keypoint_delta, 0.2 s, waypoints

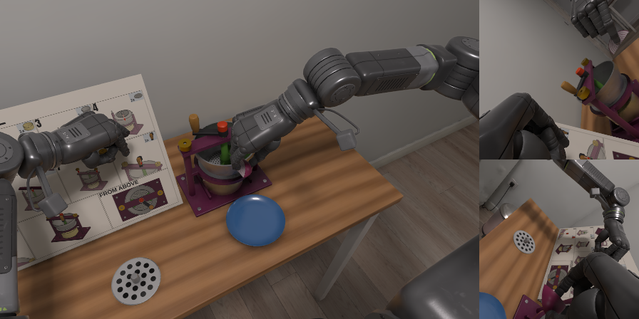R 22 467 407, -22 96 15, -89 -14 -43, 8, tips 15 30 124, 15 62 125, 7 44 63, -10 43 56, -22 42 51. L -217 465 430, 18 87 46, -68 45 -58, 0, tips 21 -44 80, 18 -48 125, 7 -44 75, -10 -40 66, -22 -39 60. Base. Camera 666, 2 75 67, 100 -2 0

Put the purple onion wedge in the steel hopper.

R487460550498503464512504474t501507498i501493498m500500500r500500500l501500500 L500500500t500500500i500500500m500500500r500500500l500500500
